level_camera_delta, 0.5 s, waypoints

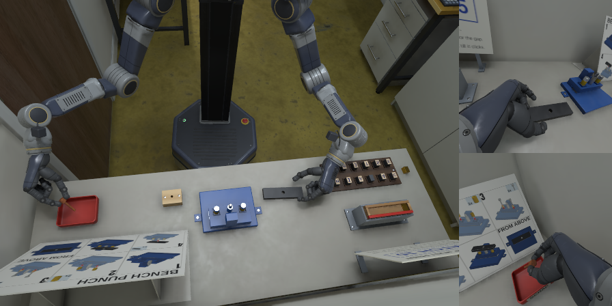R -413 808 266, 61 65 -46, -60 0 -80, 4, tips 15 32 124, 16 58 125, 7 46 63, -10 43 56, -22 42 51. L 289 860 338, -73 68 -8, -11 0 99, 35, tips 15 -12 125, 15 -81 125, 7 -43 74, -10 -40 66, -21 -39 60. Base. Camera 900, 7 88 47, 100 -7 0

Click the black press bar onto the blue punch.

R500500500500500500496t501511497i502490496m500500500r500500500l500500500 L493525495500505500489t500493500i500510500m500500500r500500500l500500500 B500500500
